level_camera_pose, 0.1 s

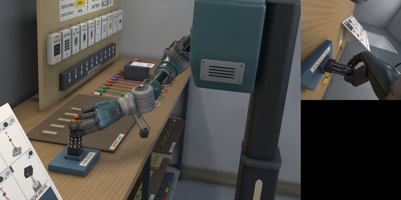R -186 487 1132, -92 37 10, -15 -12 -98, 30, tips 16 22 125, 25 67 127, 4 67 127, -10 43 56, -23 41 51. Base. Camera 605, 2 32 95, 100 -6 0
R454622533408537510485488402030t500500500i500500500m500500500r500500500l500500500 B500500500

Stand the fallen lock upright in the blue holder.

R453622533408538510485488402015t504548478i495473489m501476488l502499501
